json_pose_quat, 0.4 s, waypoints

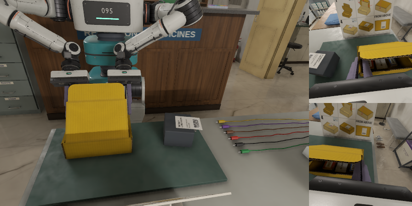R 505 -119 924, 74 5 -67, 5 -100 -2, 2. L 491 82 924, 74 5 -67, 9 -100 3, 14. Base. Camera 1079 102 1329, -84 12 -53, 11 99 5
{"right": {"position": [0.505, -0.119, 0.924], "rotation": [0.021, -0.914, -0.018, -0.406], "gripper": 0.002}, "left": {"position": [0.491, 0.082, 0.924], "rotation": [0.006, -0.913, -0.046, -0.406], "gripper": 0.014}, "base": [0.000, 0.000, 0.000]}

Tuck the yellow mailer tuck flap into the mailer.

{"right": {"rotation": [0.021, -0.913, -0.017, -0.407], "gripper": 0.000}, "left": {"position": [0.472, 0.081, 0.940], "rotation": [0.007, -0.913, -0.046, -0.406]}}
